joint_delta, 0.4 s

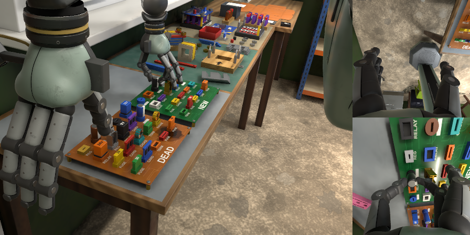R joints 99 45 -122 82 -68 13 -52, 557 -358 41, -7 2 -100, -100 3 7, 14, tips 0 -15 142, 23 78 145, 0 16 145, -23 77 145. L joints 135 55 -126 133 -76 20 -107, 397 270 216, 0 0 -100, 0 -100 0, 126, tips 0 76 145, 23 -74 147, 0 -74 147, -23 -74 147. Torso joints 659. Base. Camera 179 535 471, 27 -82 -51, -93 -36 8

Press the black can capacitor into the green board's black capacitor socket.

R514496481506508510506486t500529484i500500500m500454469r500500500 L508498504497495511498500 T493 B500500500
